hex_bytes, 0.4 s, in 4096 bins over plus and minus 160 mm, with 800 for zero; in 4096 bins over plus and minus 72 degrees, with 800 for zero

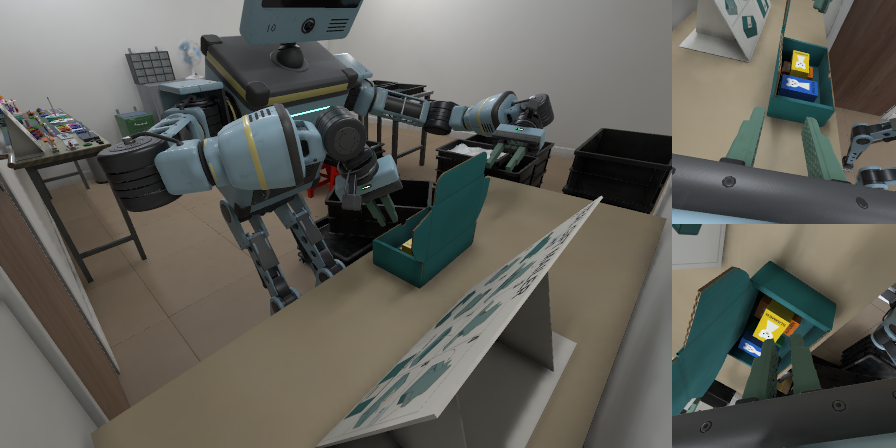R 85 322 575, 41 88 22, -91 40 12, 14. L 397 307 791, -64 46 -61, -69 0 73, 38. Base. Camera 478, -3 50 87, 100 5 0

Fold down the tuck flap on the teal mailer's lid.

90C6B95B6801681BBCDED9987849D68007C2800A75800800800
